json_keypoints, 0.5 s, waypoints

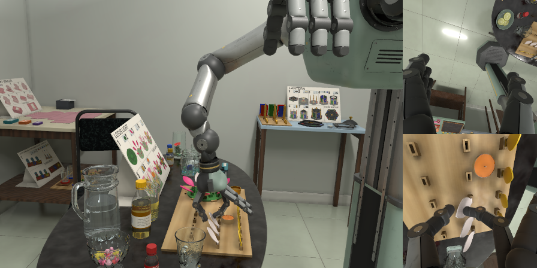R 349 -131 59, -16 3 -99, -96 21 17, 14, tips 0 -36 145, 23 101 130, 0 -4 137, -23 103 129. L 376 415 550, 0 0 -100, 0 -100 0, 126, tips 0 76 145, 23 -74 147, 0 -74 147, -23 -74 147. Base. Camera 537 823 530, -14 -97 -22, -99 13 3
{"right": {"points": [368.9, -134.6, 177.3, 365.8, -134.6, 56.1, 332.8, -127.6, 61.8], "thumb": [0.0, -36.0, 144.8], "index": [23.0, 101.4, 130.3], "middle": [0.0, -4.0, 137.2], "ring": [-23.0, 102.6, 129.1]}, "left": {"points": [376.3, 415.1, 669.7, 376.1, 341.8, 549.8, 376.1, 487.9, 549.5], "thumb": [0.0, 75.7, 144.9], "index": [23.0, -74.1, 146.5], "middle": [0.0, -74.1, 146.5], "ring": [-23.0, -74.1, 146.5]}, "base": [0.0, 0.0, 0.000]}

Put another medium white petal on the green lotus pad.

{"right": {"points": [368.9, -134.6, 177.4, 358.9, -133.2, 57.4, 339.6, -129.1, 60.7], "thumb": [0.0, -24.9, 145.5], "index": [23.0, 102.8, 128.9], "middle": [0.0, -8.5, 132.6], "ring": [-23.0, 101.8, 130.0]}, "left": {"points": [376.4, 415.2, 669.6, 376.3, 341.9, 549.7, 376.3, 488.0, 549.5]}, "base": [0.0, 0.2, 0.000]}
